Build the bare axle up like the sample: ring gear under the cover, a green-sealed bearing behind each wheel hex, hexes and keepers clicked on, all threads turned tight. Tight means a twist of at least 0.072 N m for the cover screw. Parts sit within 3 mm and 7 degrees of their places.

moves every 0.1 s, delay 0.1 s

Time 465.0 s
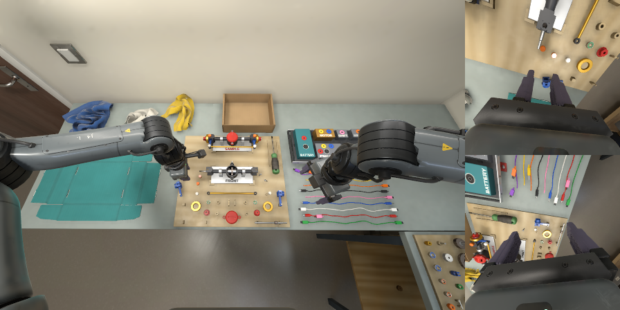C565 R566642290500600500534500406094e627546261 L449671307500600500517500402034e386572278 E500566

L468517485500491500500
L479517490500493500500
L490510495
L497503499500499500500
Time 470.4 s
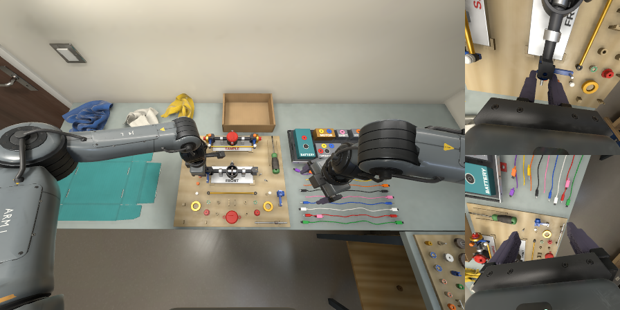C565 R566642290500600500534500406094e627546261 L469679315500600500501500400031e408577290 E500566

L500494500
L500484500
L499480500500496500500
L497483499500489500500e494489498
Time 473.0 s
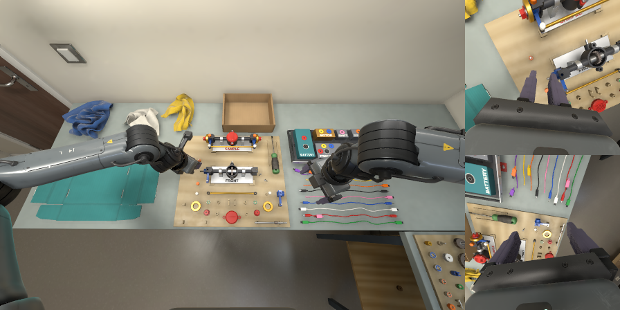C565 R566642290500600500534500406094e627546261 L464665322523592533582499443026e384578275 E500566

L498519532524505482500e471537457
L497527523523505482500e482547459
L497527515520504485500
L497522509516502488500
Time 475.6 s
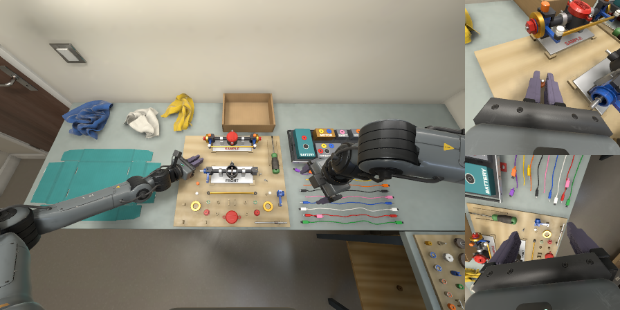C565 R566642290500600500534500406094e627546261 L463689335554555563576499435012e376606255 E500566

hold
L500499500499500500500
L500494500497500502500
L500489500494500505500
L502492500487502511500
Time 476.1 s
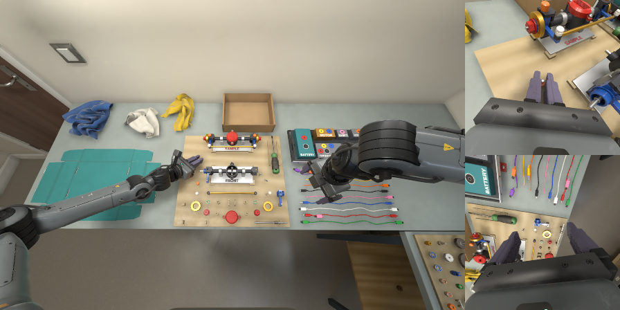C565 R566642290500600500534500406094e627546261 L463687335553558561576499435012e375603256 E500566

L502498500481503516500
L502500501478503520500
L500501500477502522500
L500501501477502522500
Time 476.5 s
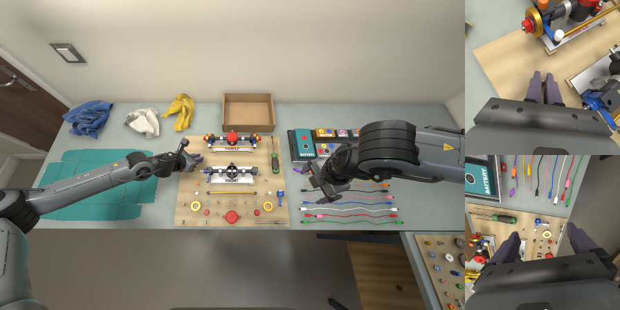C565 R566642290500600500534500406094e627546261 L464686335537584539574499433012e384595270 E500566

L501502501476502522500
L501502500476502523500
L500503499478503522500
L500505498481502519500e570492526
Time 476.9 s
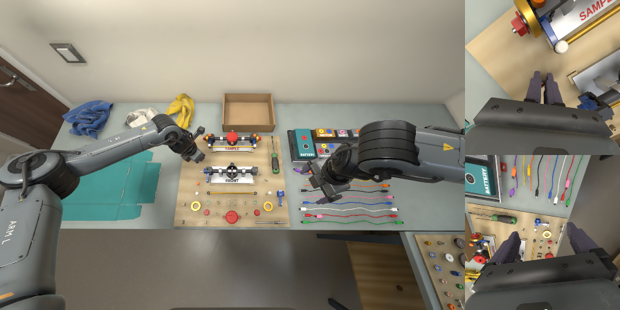C565 R566642290500600500534500406094e627546261 L464687335507600506572499430012e411590289 E500566

L500507498486501514500e563494519
L500508499493501508500e539499509
L500510500e515501502
L499508499
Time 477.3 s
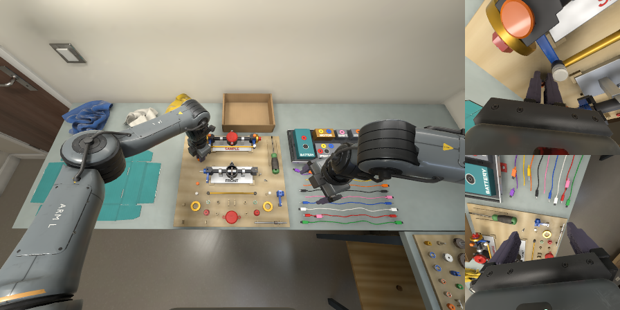C565 R566642290500600500534500406094e627546261 L463691335490599489570499429012e428589293 E500566

L500502500500500500500
hold
hold
L500501500500500500513
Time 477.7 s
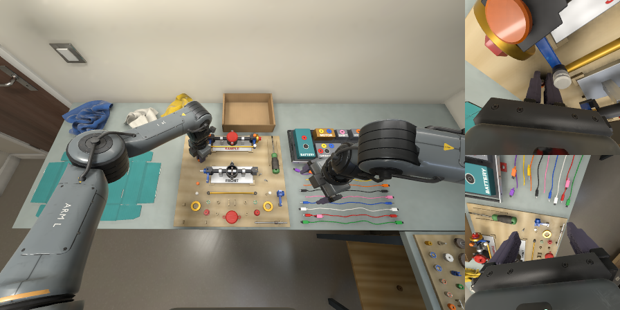C565 R566642290500600500534500406094e627546261 L463691335489599489570500429012e429589293 E500566

hold
hold
hold
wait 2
L500496500
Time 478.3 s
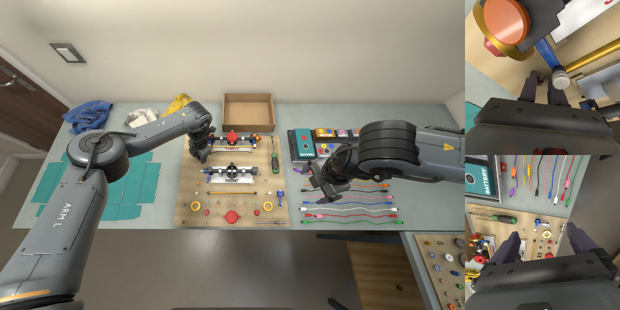C565 R566642290500600500534500406094e627546261 L463691335489599489570500429025e429589293 E500566

L500487500e497487502
L500483501504500496500e480481501
L500486502510500490500e454488493
L500490500515500484500e435499482
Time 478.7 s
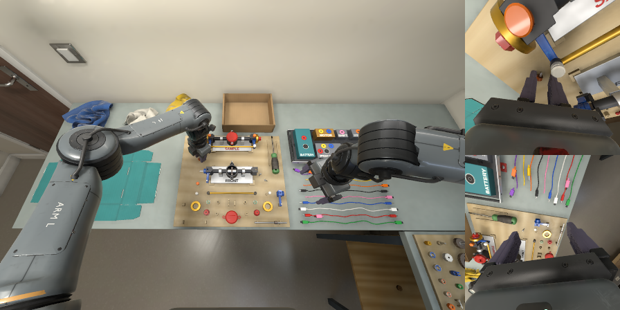C565 R566642290500600500534500406094e627546261 L464687335492599492570500429025e425585294 E500566

L500490501518500480500e430504473
L500490501520500479500
L500490500521500478500
L499491498521500478500
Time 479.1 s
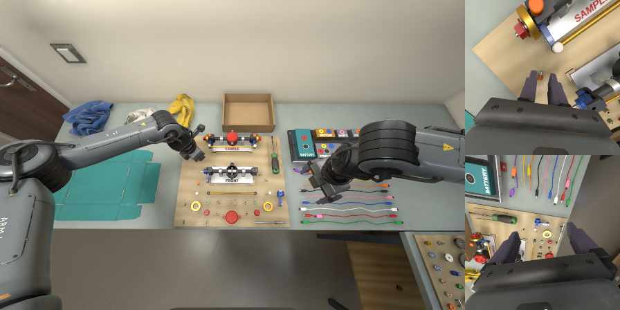C565 R566642290500600500534500406094e627546261 L464682335523595521570499429025e390586278 E500566

L497491498521500478500
L496493498521500478500
L495495498521500478500
L496497498519500481500
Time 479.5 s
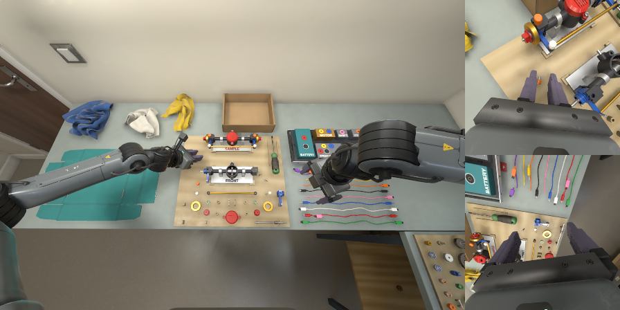C565 R566642290500600500534500406094e627546261 L463679335547576545570499429025e375591263 E500566

L497500499516499485500
L498501500510499490500
L499501500505500496500
hold
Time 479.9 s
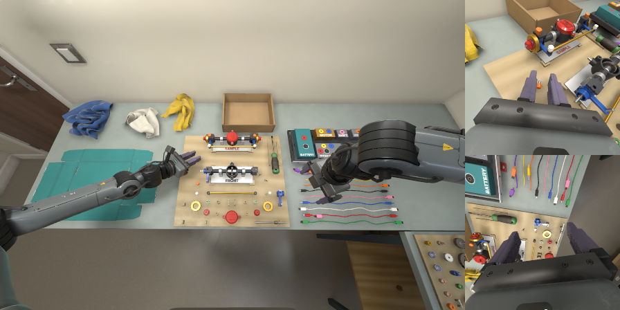C565 R566642290500600500534500406094e627546261 L461678334562551561571499429025e371598253 E500566

L500501500
hold
hold
hold
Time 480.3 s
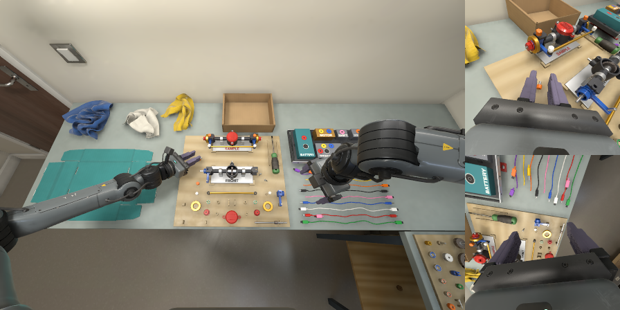C565 R566642290500600500534500406094e627546261 L461678334562550561570500429025e371598253 E500566

hold
L502513502499502500500
L504525504499504500500
L503526503
L500520500
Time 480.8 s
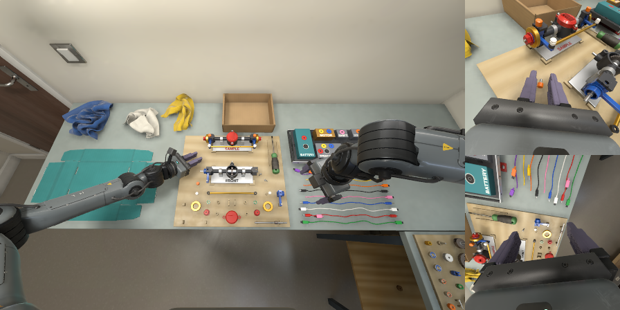C565 R566642290500600500534500406094e627546261 L462685335564550558568499427025e373601255 E500566

L499511500
L500504500
hold
hold
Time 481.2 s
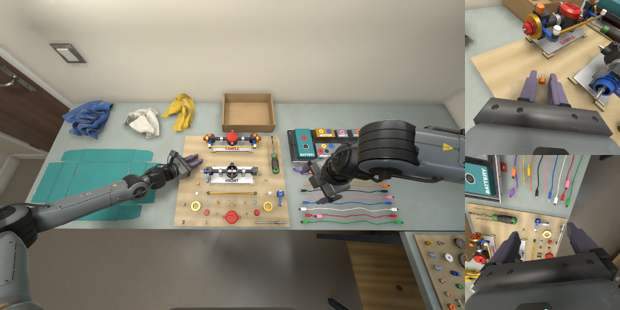C565 R566642290500600500534500406094e627546261 L462689335564550558568499427025e375604255 E500566

L500500500500500500475
hold
hold
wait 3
L500499500
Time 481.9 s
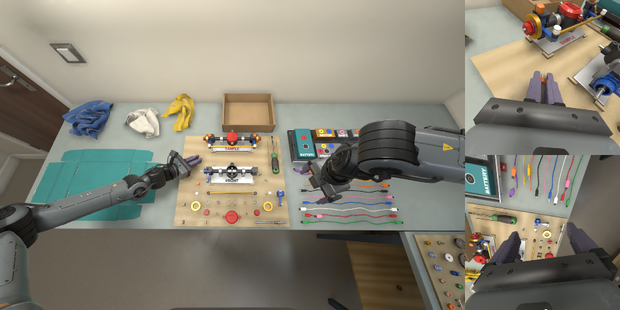C565 R566642290500600500534500406094e627546261 L462689335564550558568499427012e375604255 E500566

L500492500
L500486500497498502500
L498489500490493508500e496482507
L498495499484489513500
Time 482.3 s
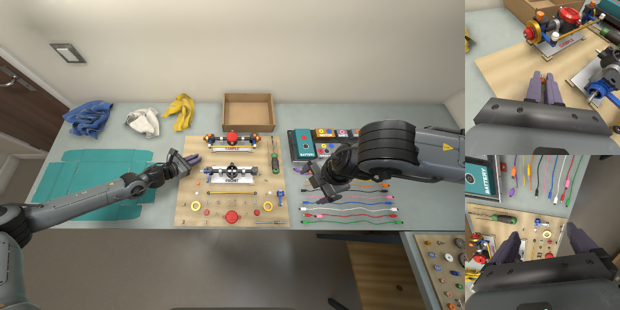C565 R566642290500600500534500406094e627546261 L462686335561554558570498429012e374602255 E500566

L497497498480486517500
L496497495478485518500
L496494495477484516500
L496494495476482514500
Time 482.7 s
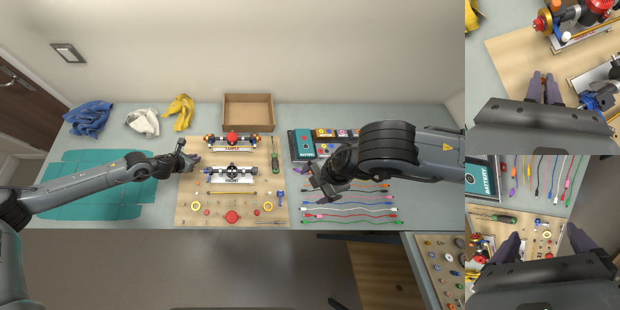C565 R566642290500600500534500406094e627546261 L460683333529585544586497449012e380593267 E500566

L497493494475481513500
L498492493475481512500
L499490491475479509500e542488532
L502489490475477505500e539481528
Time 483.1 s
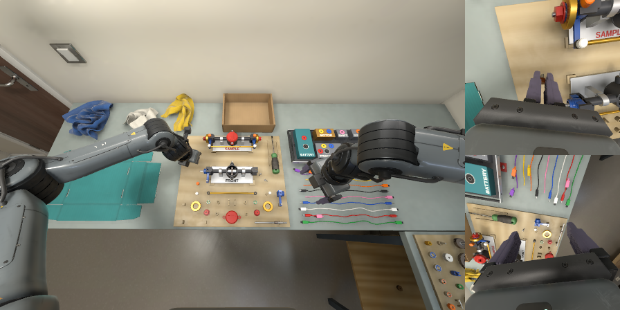C565 R566642290500600500534500406094e627546261 L459680330505599515597498477012e396588282 E500566

L503489489476477503500e536476524
L504488490477476502500e533476519
L505487490479475499500e524479513
L507486490481474497500e515482507
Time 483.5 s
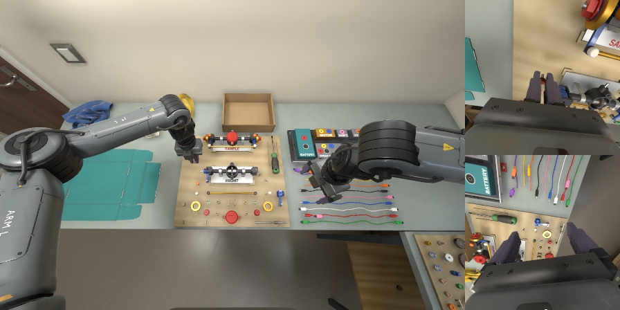C565 R566642290500600500534500406094e627546261 L461674326504598482599499515012e410578291 E500566

L507486491484472496500e505484504
L509486492486471495500e495488499
L509486491489471495500e482498492
L510486491492470495500e471506488
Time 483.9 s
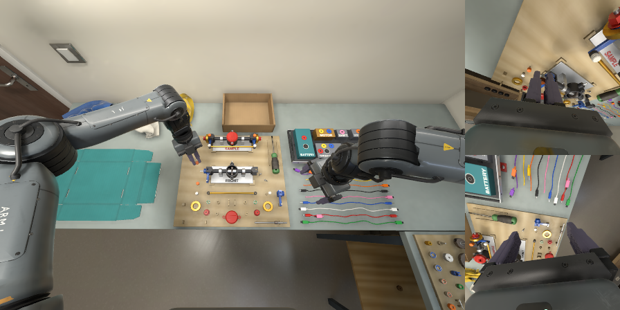C565 R566642290500600500534500406094e627546261 L464668322522592467583500556012e408574290 E500566

L511487491494469494500
L511488492496468495500
L512491492497468496500
L512494492498468497500
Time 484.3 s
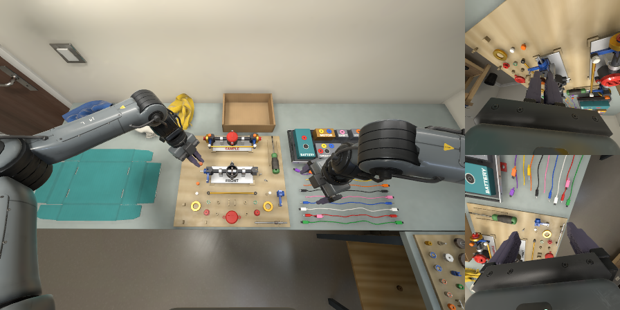C565 R566642290500600500534500406094e627546261 L469662318543587477547500588012e392579281 E500566

L510501493499468498500
L508508494500470499500
L506513497500477500500
L503513500500486500500
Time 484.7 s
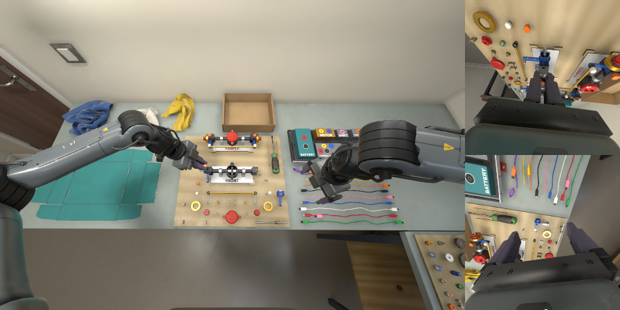C566 R566642290500600500534500406094e627546261 L473665316550587497505500600012e382586272 E500566

L501508500500494500500
L500503500500498500500
hold
hold
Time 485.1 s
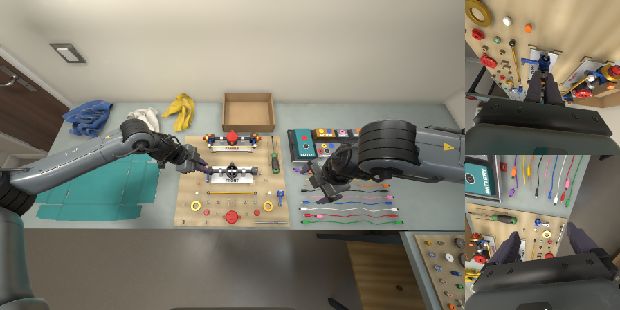C565 R566642290500600500534500406094e627546261 L473667316550587500500500600012e382588271 E500566

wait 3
L500503500
L500506500500501501500
L500507499
L500507499e501499501
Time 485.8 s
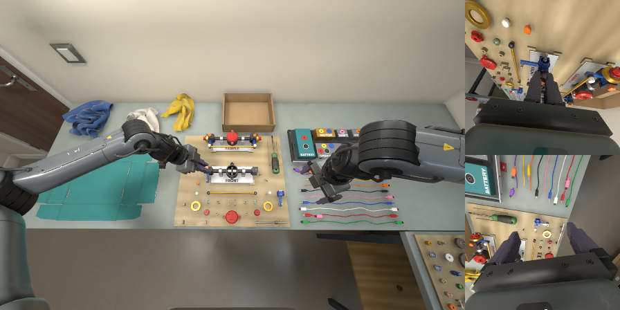C565 R566642290500600500534500406094e627546261 L473669316550587499501500600012e383589272 E500566

L499508500
L499506500
L499504500
hold
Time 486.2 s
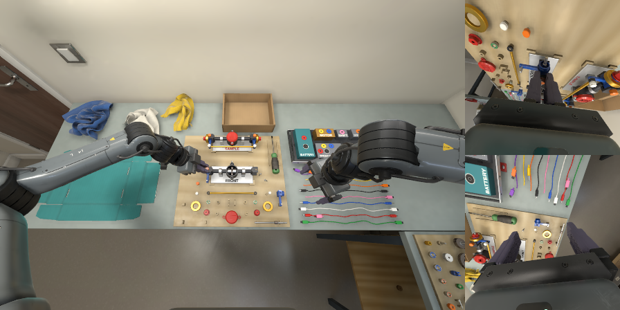C565 R566642290500600500534500406094e627546261 L473672316550587499501500600012e383589272 E500566

hold
L499502500500500501540
hold
hold
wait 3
